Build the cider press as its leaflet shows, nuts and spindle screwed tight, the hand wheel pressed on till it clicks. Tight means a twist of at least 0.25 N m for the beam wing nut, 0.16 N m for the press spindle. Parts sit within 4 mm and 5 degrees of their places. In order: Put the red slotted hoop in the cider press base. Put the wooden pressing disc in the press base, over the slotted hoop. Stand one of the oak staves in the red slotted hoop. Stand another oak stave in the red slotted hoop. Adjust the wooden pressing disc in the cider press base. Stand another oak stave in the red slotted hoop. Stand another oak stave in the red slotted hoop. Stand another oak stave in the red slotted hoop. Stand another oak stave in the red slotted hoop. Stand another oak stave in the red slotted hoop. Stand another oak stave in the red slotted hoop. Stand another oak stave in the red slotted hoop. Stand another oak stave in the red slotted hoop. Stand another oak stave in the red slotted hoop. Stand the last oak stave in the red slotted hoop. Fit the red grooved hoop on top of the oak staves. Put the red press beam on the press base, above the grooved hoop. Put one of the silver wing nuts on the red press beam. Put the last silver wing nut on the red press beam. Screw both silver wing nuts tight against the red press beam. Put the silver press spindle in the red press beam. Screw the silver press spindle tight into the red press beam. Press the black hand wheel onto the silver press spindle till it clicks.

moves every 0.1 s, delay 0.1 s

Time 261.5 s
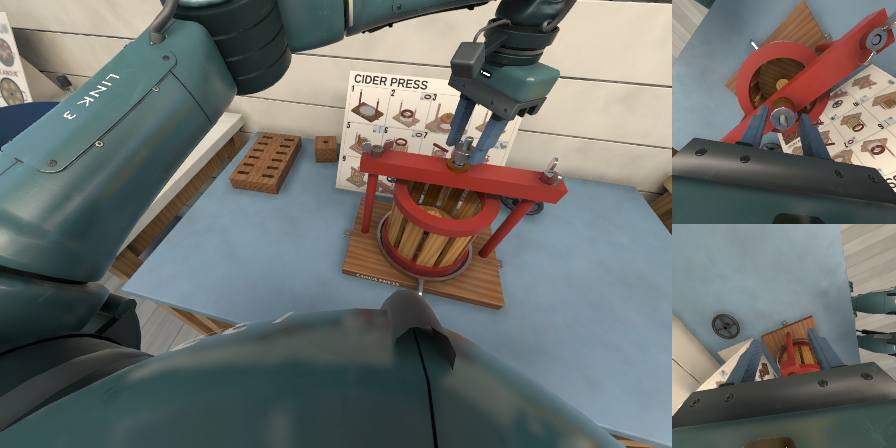C551 R612553311500600500458500409064e628511238 L551562336500600501462499593043e479518319 E514551

L500500500500455500500
L500500500500445499500
L500500500500443499500
L500500500500443499500
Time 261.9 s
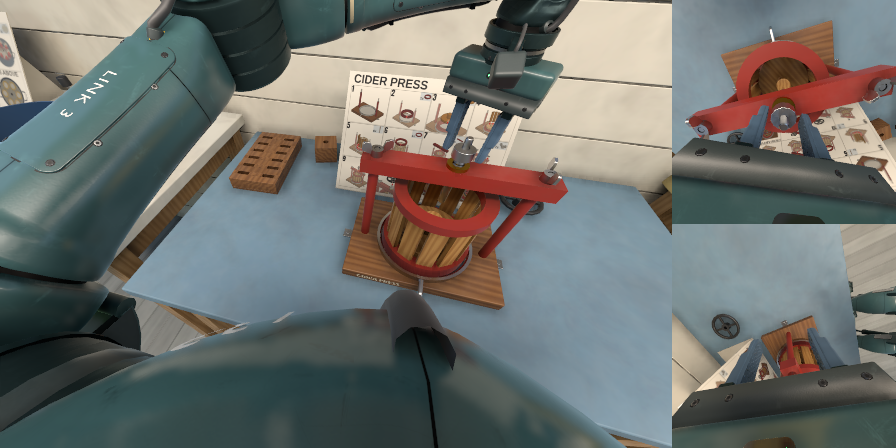C551 R612553311500600500458500409064e628511238 L551562336500600502419499559043e479517318 E514551

L501500500500443499500
L500501500500443500500e500492496
L500500500499443499500
L500500500500443499500
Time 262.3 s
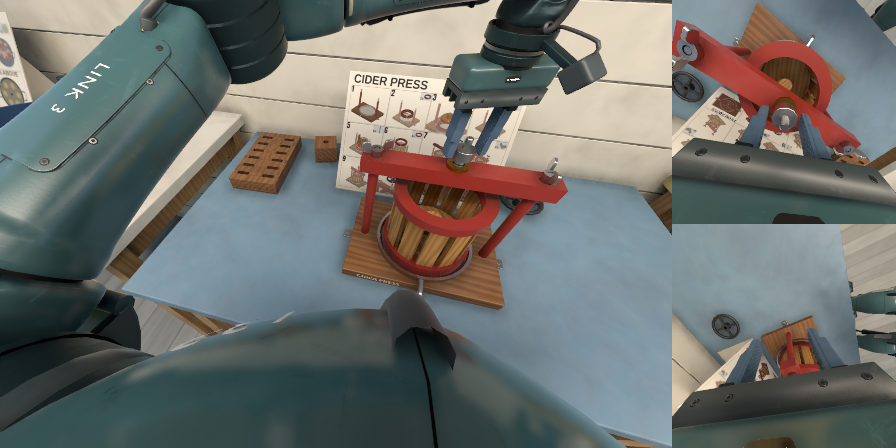C551 R612553311500600500458500409064e628511238 L551562336499600502403500477043e479514317 E514551

L499500500500443499500
L500500500500443499500
L500500500500443499500
L500500500500443500500
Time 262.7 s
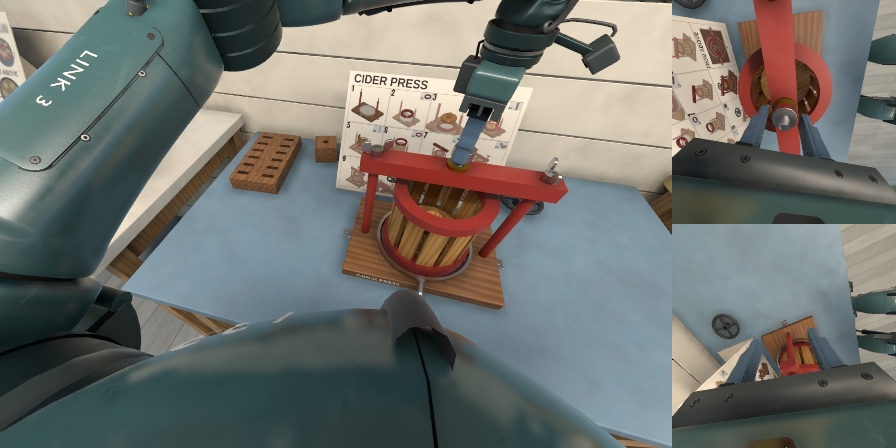C551 R612553311500600500458500409064e628511238 L551562336500600502454501411043e478512316 E514551

L500500500499443500500
L500500500500443499500
L500500500500443499500e500490495
L500499500500443499500
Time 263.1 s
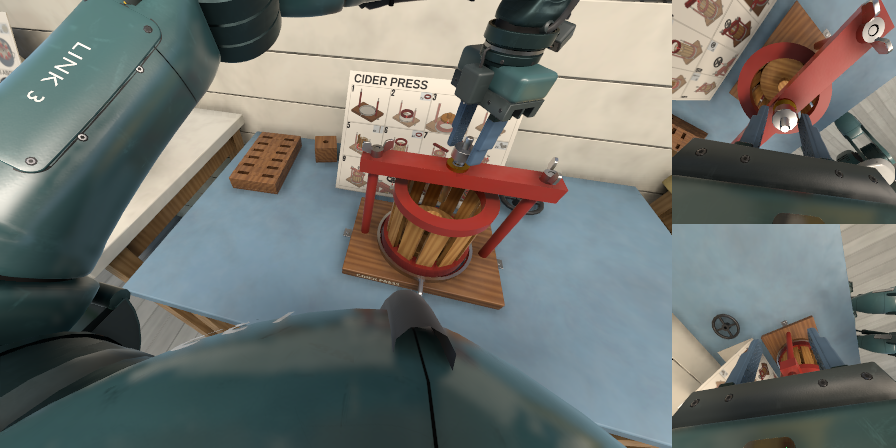C551 R612553311500600500458500409064e628511238 L551562336500600501537501407043e479510315 E514551

L500499500500443499500
L500500500500444500500
L500500500500443500500
L500500500500443499500
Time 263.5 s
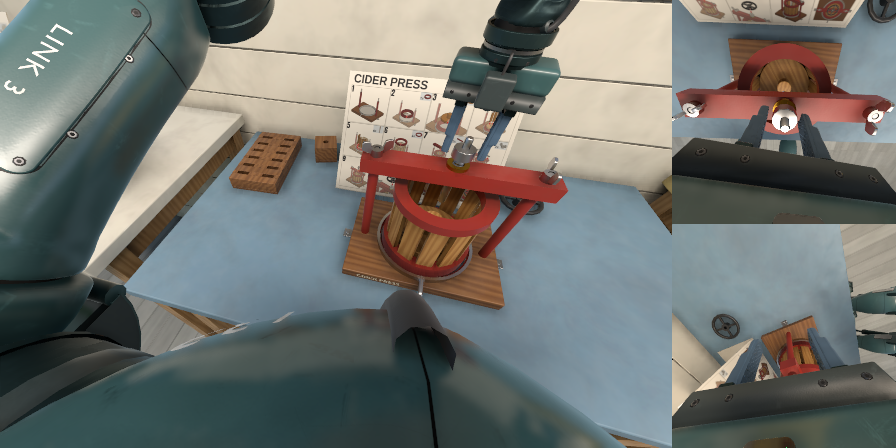C551 R612553311500600500458500409064e628511238 L551562336500600501594501466043e480506313 E514551

L500500500500447499500
L500500500500467500500
L500500500500488500500
hold
